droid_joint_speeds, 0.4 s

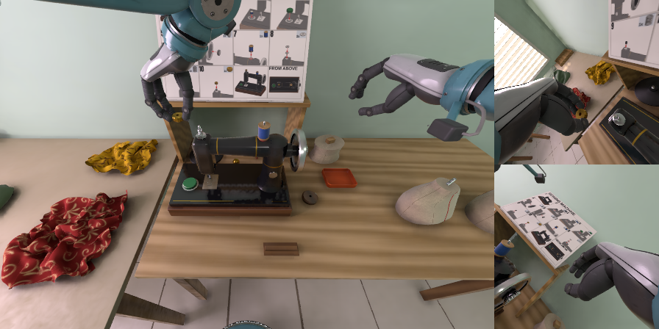R joints 120 77 -90 134 50 -48 58, 532 -236 368, 55 18 -81, 77 25 58, 22, tips 15 28 124, 23 65 126, 7 65 125. L joints 141 12 -116 83 106 -110 137, 525 149 344, -1 1 -100, -17 -99 0, 19, tips 15 -29 124, 24 -63 125, 6 -63 125. Torso joints 225. Base. Head 0 46. Camera 183 0 540, 70 0 -72, 0 -100 0

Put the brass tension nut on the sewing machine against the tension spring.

[0.00, 0.00, 0.00, 0.00, 0.00, 0.00, 0.00, 0.77, 0.000, 0.000, 0.000, 0.000, 0.000, 0.000, 0.000, 0.000, 0.000, -0.16, -0.50, -0.30, -1.00, 0.33, -0.22, 0.11, 0.97, 0.000, -0.008, -0.002, 0.000, 0.007, -0.001, 0.000, 0.006, -0.001, 0.000, 0.000, 0.000, 0.000, 0.00, 0.00]
